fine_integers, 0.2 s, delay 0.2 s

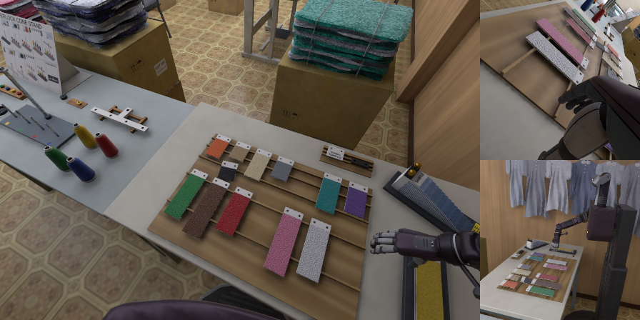R 342 -327 841, -2 -1 -100, 17 99 -1, 77, tips 13 -6 105, 18 84 106, 3 84 105, -11 84 103, -23 82 89. Base. Head 15 54. Camera 120 16 1438, 56 16 -81, 26 -96 0
34167,-32653,84107,-2591,-31137,104,7692,1267,-554,10468,1786,8359,10566,303,8436,10547,-1087,8410,10258,-2283,8183,8893,0,0,0,2659,9481

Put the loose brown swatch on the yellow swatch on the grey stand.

35425,-22036,84639,-2735,-31205,28,7720,1275,-650,10463,1781,8354,10568,307,8455,10545,-1084,8429,10255,-2318,8370,8794,-13,-24,-2,2659,9481
